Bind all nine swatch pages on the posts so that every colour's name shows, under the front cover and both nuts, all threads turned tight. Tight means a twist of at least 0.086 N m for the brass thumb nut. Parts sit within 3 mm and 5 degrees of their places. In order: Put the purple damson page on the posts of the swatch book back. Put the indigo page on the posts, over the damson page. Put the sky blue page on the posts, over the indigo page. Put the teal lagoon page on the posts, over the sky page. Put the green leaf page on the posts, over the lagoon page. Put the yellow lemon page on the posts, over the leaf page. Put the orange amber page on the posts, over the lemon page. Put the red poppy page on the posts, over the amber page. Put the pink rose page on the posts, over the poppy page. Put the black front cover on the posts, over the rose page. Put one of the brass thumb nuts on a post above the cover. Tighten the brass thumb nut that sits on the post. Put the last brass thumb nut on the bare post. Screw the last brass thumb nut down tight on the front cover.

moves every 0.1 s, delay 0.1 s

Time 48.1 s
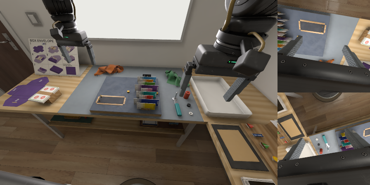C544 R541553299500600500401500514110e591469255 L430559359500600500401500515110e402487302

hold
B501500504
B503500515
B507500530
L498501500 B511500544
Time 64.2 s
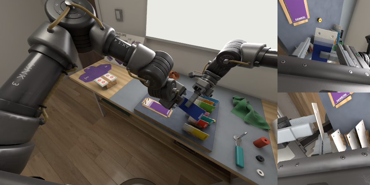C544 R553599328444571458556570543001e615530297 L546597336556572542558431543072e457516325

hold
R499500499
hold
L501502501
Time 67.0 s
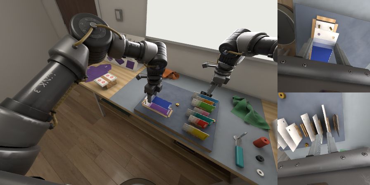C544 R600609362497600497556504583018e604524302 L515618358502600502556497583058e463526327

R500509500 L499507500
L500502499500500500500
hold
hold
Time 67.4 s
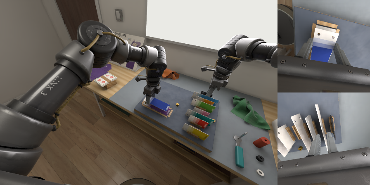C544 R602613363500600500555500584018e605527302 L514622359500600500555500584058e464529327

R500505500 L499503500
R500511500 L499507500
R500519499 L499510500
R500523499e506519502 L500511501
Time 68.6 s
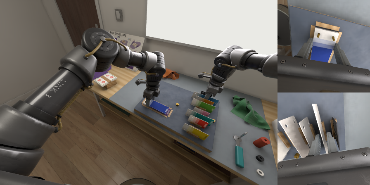C544 R601624363500600500555500584018e607535304 L514628359500600500555500584058e465533328

L500504499
L500504499
R500499500500500500482 L500502500500500500514
L500500500
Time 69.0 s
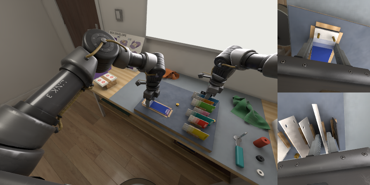C544 R602624363500600500555500584018e607535304 L514630359500600500555500584058e465534328

hold
hold
hold
hold
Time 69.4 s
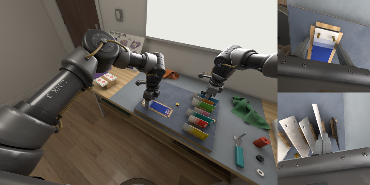C544 R602624363500600500555500584001e607535304 L514629359500600500555500584072e465534328

R500499500 L500499500
R500492500 L500492500
R500481499 L501483499
R498464498500500501500 L504471496503502498500
R494453495498501502500 L510462491506503495500
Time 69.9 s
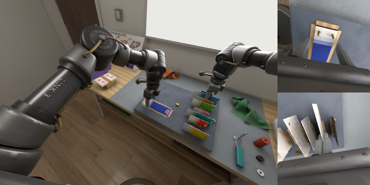C544 R601619362500600500555500584001e607533303 L515625358500600500555499583072e465532328

R480458486493503506500 L519463483511506489500
R465471476488506511500e489481499 L527468477515509485500
R452484467484509515500e493486499 L533472473518511483500
R445491462481511518500e498494499 L535472472519511482500
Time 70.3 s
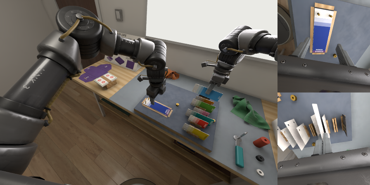C544 R592604356489599489559515579001e604523302 L523611351517597517561476575072e457521327

R441494458479512520500e505502498 L536471470519512481500
R441494458479512520500e513510497 L535471471518512482500
R442494460479511519500e519516495 L534475475517511483500
R447494464481510518500e523523494 L532482480514509486500
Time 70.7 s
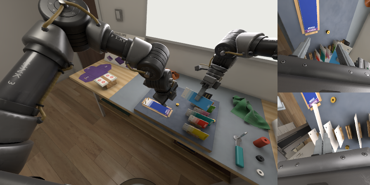C544 R568601339461586467562551560001e606523300 L538599340545582536561442554072e453515326

R460495472485508514500 L524495491509505491500
R474495482490506510500 L516505501504502496500
R486498491495503506500 L508508504
hold
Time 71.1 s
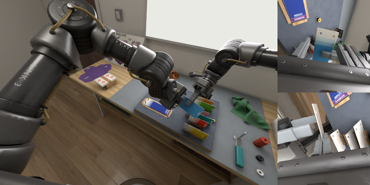C544 R554599329443571458556571543001e614531298 L547598337555572542558430543072e456517326

hold
hold
R500500500
L501501501
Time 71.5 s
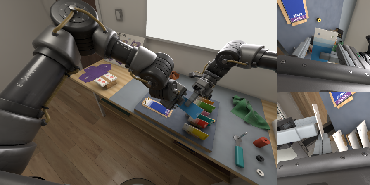C544 R553599329442570457556572542001e615533298 L547598337556572542558430543072e457518326

L503503502
L503503501500500500482
hold
L500500500
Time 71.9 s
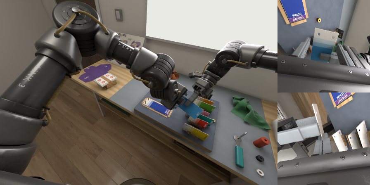C544 R553599329442570457556572542001e615533298 L548599337556572542558431543065e457519326

hold
hold
L500500500500500500496
R500500500500500500517
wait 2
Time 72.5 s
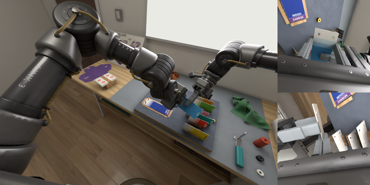C544 R553599329442570457556572542001e615533298 L548599337556572542558430543058e458519326

hold
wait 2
R502497501
R506491505
R514486508501499498500 L497502502499499501500
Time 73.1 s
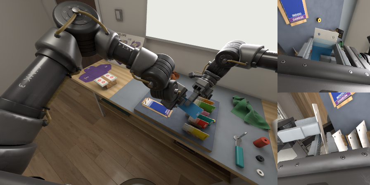C544 R553599329442570457556572542018e615532298 L548599337556572542558430543058e458519326

R523483511504497496500 L491505506496498504500e498496499
R526490507509495491500 L482510512492495508500
R526504499515492486500 L472514519487492512500
R525515493519489482500 L465519522483490516500
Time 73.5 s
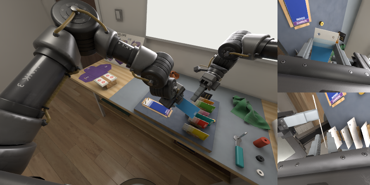C544 R561594333448576460558565548018e611523297 L544601340550577539560436549058e457518326

R525518492520488481500 L461520525481489518500
R525518493520489481500 L460521525481489519500
R524517493520489481500 L460520525481489518500
R522518493519490482500 L463521522482489517500e518511499
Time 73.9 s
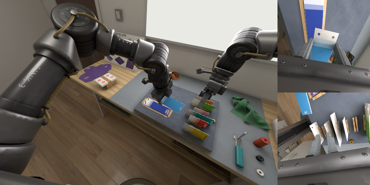C544 R572601330475594477562533571018e617518291 L529609350525594523562466571058e455520327

R520521494516491484500 L465522520484490516500
R515524496512493489500 L474521516488493513500
R508522499506496494500 L487520508494496507500
R502517500502499498500 L496515503
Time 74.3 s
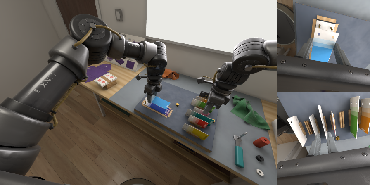C544 R580609328498600498555502583018e621517287 L515618358502600502556497583058e463526327

hold
R499501499
L500499499
hold
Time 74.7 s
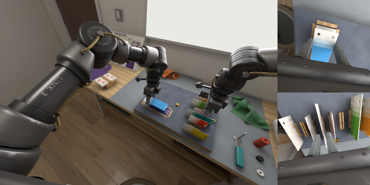C544 R580613327500600500555500584018e621519288 L514622359500600501555500584058e465529327

R500501500 L500501500
R500505500 L500504500
R500511500 L499507500499500500500
R500518500 L500510500
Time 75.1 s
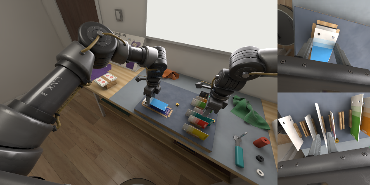C544 R580614327500600500555500584018e621520288 L514623359500600501555500584058e464530327

R499523500 L500511500
R499522500 L500511500
R499516500 L500509500
R500507499
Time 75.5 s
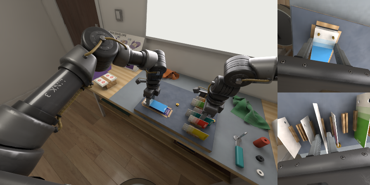C544 R580623327500600500555500584018e621525291 L514627359500600500555500584058e465533328

R500502499 L500502499
hold
hold
hold
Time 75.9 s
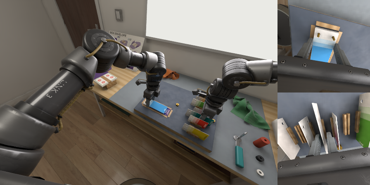C544 R580625327500600500555500584018e621527291 L514628359500600500555500584058e465534328

L499501500
L499503500
hold
R500500500500500500482 L500501500500500500514
hold
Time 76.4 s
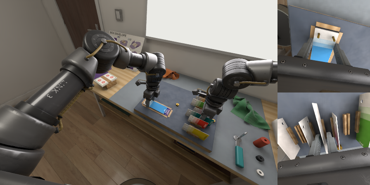C544 R580624327500600500555500584018e621527291 L514629359500600500555500584058e465535328

hold
hold
R500498500e499495499 L500499500
R500491500 L500492500
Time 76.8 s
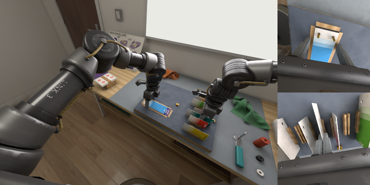C544 R580625327500600500555500584001e621527291 L514629359500600500555500584072e465535328

R500481500 L500483500501500499500
R499466500 L504471496503502497500
R497455500498501501500 L510462491506504494500
R489458500493504506500 L520463483511507490500
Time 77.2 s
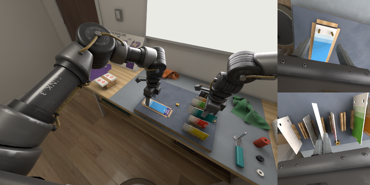C544 R580615327499600500555500584001e621521289 L515621358502600503556496583072e463530328

R480469500488507511500 L528469477515509486500e477474498
R474483501484509515500 L534473473518510483500e480478497
R470491502481510518500 L536472472519511481500e484481497
R467495502480511519500 L536471471519512481500e490485496
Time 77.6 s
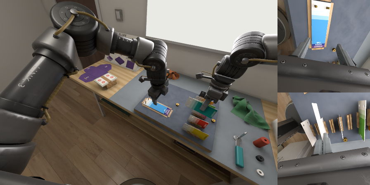C544 R572603328483597483561524576001e619517289 L527608348524594523562467571072e455519327

R467493502480512519500 L535471471518512482500
R468493502481511519500 L533476474517510483500
R471493503482510518500 L532482480514509485500
R477495502486508514500 L525495491509506491500
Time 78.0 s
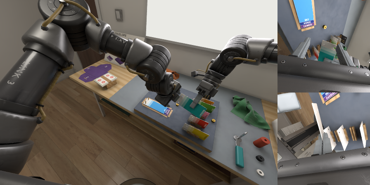C544 R559600328454581463560559554001e616525295 L541597337550577540560436549072e453514325

R485497502490506509500 L516506501
R492498501495503505500 L507507504501500499500
R497499500
L500500500
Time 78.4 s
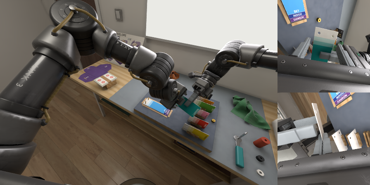C544 R553599329442570457556572542001e614532298 L547598337556572542558430543072e456518326

hold
hold
L501502502
L502504503500500500482
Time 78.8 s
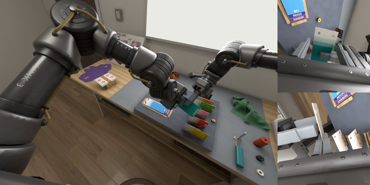C544 R553599329442570457556572542001e615532298 L547598337556572542557430543072e457518326

L502503502
hold
hold
R500500500500500500517
